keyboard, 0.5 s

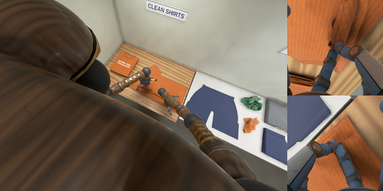R 357 1074 257, 63 71 -32, -63 71 33, 0, tips 0 -5 179, 115 0 177, 2 11 181, -120 0 176. L 18 1022 505, -2 100 5, 60 5 -80, 0, tips 0 11 182, 115 0 177, -1 -6 182, -115 0 177. Base. Head 38 70. Camera 1936, 0 94 33, 100 0 0

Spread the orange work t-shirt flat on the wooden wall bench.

R> a2 L> a2 r3 s5 k2 l1
